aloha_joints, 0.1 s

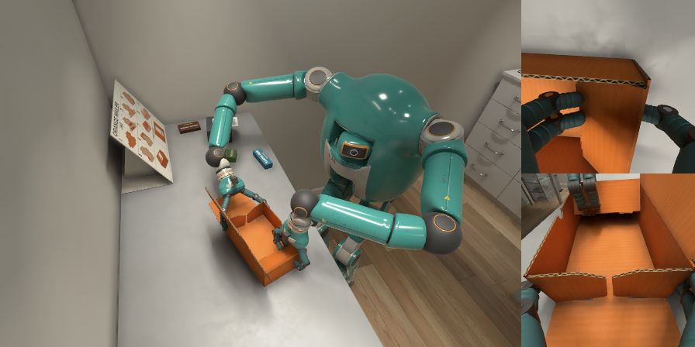R joints 73 64 -73 92 144 -37 10, 520 -85 44, 10 86 -51, 99 -11 0, 126, tips 0 -80 141, 12 84 140, -12 82 141. L joints 88 50 -69 96 82 -83 -32, 513 110 42, 8 -6 -100, 12 99 -5, 50, tips 0 36 131, 12 -32 130, -12 -31 130. Torso joints 454. Base. Camera 906 429 831, -48 -56 -68, -77 64 2
[1.535, 0.867, -1.200, 1.676, 1.425, -1.452, -0.560, 0.40, 0.000, 0.036, 0.131, 0.012, -0.032, 0.130, -0.012, -0.031, 0.130, 1.279, 1.120, -1.277, 1.601, 2.514, -0.651, 0.177, 1.00, 0.000, -0.080, 0.141, 0.012, 0.084, 0.140, -0.012, 0.082, 0.141, 0.454, 0.000, 0.000, 0.000]

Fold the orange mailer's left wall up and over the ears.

[1.536, 0.867, -1.200, 1.676, 1.424, -1.452, -0.560, 0.38, 0.000, 0.034, 0.130, 0.012, -0.032, 0.131, -0.012, -0.030, 0.130, 1.280, 1.117, -1.279, 1.599, 2.512, -0.648, 0.180, 1.00, 0.000, -0.055, 0.149, 0.012, 0.071, 0.146, -0.012, 0.057, 0.149, 0.453, 0.000, 0.000, 0.000]
